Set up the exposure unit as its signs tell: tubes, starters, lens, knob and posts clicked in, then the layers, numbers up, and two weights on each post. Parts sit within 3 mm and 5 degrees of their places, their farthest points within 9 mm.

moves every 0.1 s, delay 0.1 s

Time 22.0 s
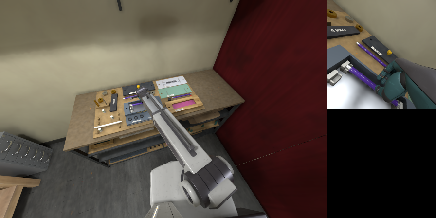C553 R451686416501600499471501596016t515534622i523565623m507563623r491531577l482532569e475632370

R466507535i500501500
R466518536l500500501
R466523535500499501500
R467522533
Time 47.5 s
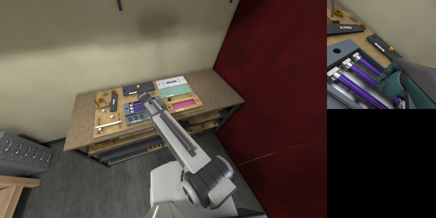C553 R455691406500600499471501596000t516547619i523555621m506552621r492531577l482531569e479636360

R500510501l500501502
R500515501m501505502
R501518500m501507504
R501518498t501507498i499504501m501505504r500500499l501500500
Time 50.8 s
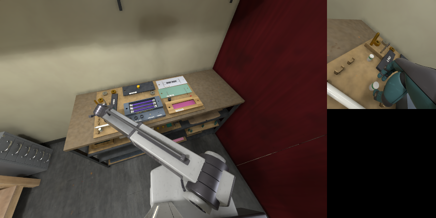C553 R389691378500600498471502596032t515524622i524571623m507571623r492531579l482532571e421636339

R501512503
R501514503
R501514502
R501512501
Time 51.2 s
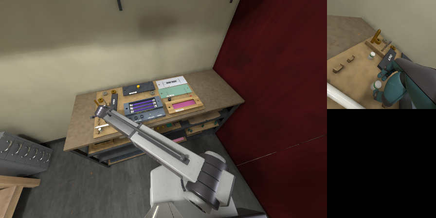C553 R389695378500600498472502596032t515524622i524571623m507571623r492531579l482532571e421640340

R501509500
R501505500
hold
hold
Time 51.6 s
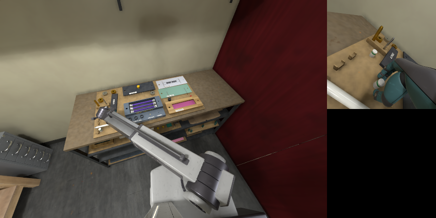C553 R389699378500600498472502596032t515524622i524571623m507571623r492531579l482532571e421644340

hold
Rt500504500i500494500m500497500
Rt500507500i500492500m500493500
Rt500510500i500492499m500490500
Rt500505500i500493499m500495500
Rt500504500m500495500
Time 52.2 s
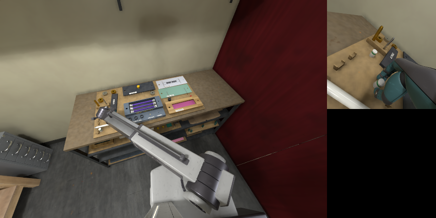C553 R389699378500600498472502596023t515529622i524565623m507567623r492531579l482532571e421644340

Rt500504498i499498500m499498499r500500499
Rt501513495i498495499m499494497r500499496l501499497
Rt502521491i498491498m499491496l501499496
Rt503521491i498490497m500490495r500499496l502499496
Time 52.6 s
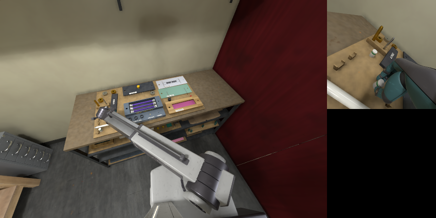C553 R389699378500600498472502596015t515533622i524562623m506563623r492531578l482532570e421644340

Rt502521492i498489497m500489496r500499496l502499496
Ri498488497r500499496l502499496
Rt502520492r500499496l501499496
Rm499488495r500499496l501499496
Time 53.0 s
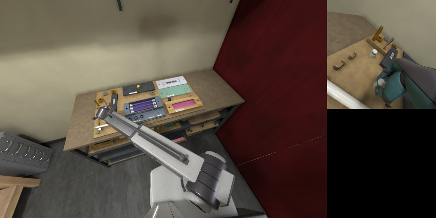C553 R389699378500600498472502596013t515534621i523562623m506562623r492530573l484531564e421644340

R501495501r500499496l500500497
R501486501
R506476500m500489495r500499496l500500498
R515467499
